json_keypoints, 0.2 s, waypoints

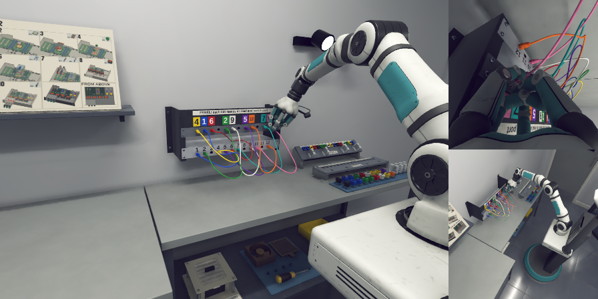R 766 -138 1113, 31 33 -89, -23 94 27, 7, tips 0 -6 144, -15 4 114, 6 10 149, -8 14 151, 20 7 89. Base. Camera -106 509 1308, 88 -40 -27, -41 -91 2
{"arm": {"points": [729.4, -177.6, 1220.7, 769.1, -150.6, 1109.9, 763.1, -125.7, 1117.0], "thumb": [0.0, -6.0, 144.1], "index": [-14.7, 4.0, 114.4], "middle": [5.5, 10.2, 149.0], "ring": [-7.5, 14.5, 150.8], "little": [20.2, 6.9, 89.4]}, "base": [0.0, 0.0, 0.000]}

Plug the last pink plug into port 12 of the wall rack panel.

{"arm": {"points": [731.6, -172.1, 1223.7, 769.8, -145.1, 1112.7, 766.7, -126.1, 1118.1], "thumb": [0.0, 5.9, 135.8], "index": [-18.7, 6.4, 107.3], "middle": [-3.5, -3.9, 139.6], "ring": [-1.6, 2.2, 144.6], "little": [19.5, 6.0, 93.1]}}
